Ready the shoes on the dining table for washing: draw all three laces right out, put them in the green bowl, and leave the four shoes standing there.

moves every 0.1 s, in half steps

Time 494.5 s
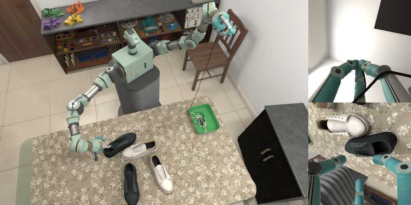C558 R405830365543585530410536527059t500462647i532518647m468519646e360782415 L586658444525484404440575472000t500505648i504496649m494496648e558733519

hold
hold
hold
hold
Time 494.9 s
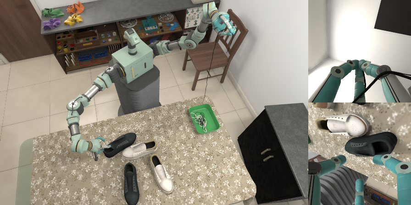C558 R405830365543585530410536527059t500462647i532518647m468519646e360782415 L586658444525484404440575472000t500505648i504496649m494496648e558733519

hold
hold
hold
hold
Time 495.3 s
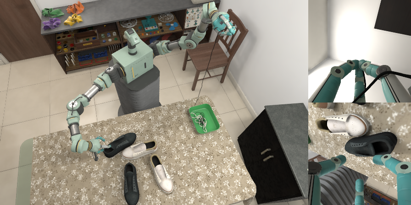C558 R405830365543585530410536527059t500462647i532518647m468519646e360782415 L586658444525484404440575472000t500505648i504496649m494496648e558733519

hold
hold
hold
hold
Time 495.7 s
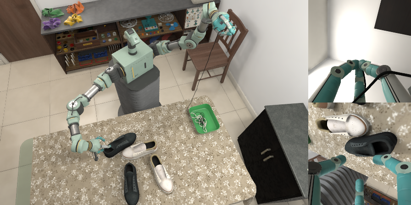C558 R405830365543585530410536527059t500462647i532518647m468519646e360782415 L586658444525484404440575472000t500505648i504496649m494496648e558733519

hold
hold
hold
hold
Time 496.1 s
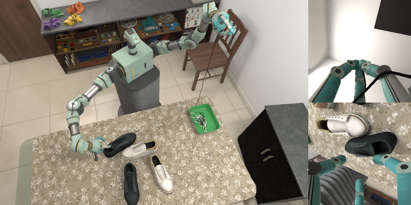C558 R405830365543585530410536527059t500462647i532518647m468519646e360782415 L586658444525484404440575472000t500505648i504496649m494496648e558733519

hold
hold
hold
hold
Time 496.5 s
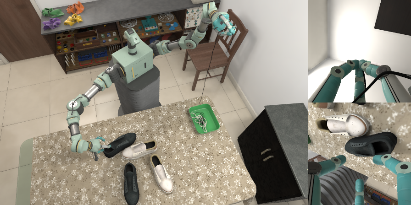C558 R405830365543585530410536527059t500462647i532518647m468519646e360782415 L586658444525484404440575472000t500505648i504496649m494496648e558733519

hold
hold
hold
hold
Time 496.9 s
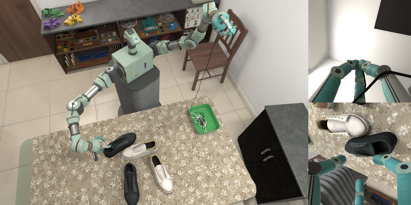C558 R405830365543585530410536527059t500462647i532518647m468519646e360782415 L586658444525484404440575472000t500505648i504496649m494496648e558733519

hold
hold
hold
hold
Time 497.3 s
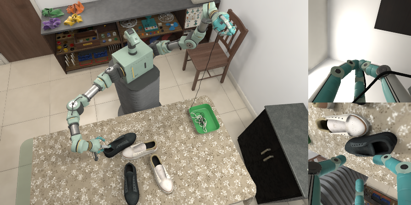C558 R405830365543585530410536527059t500462647i532518647m468519646e360782415 L586658444525484404440575472000t500505648i504496649m494496648e558733519

hold
hold
hold
hold
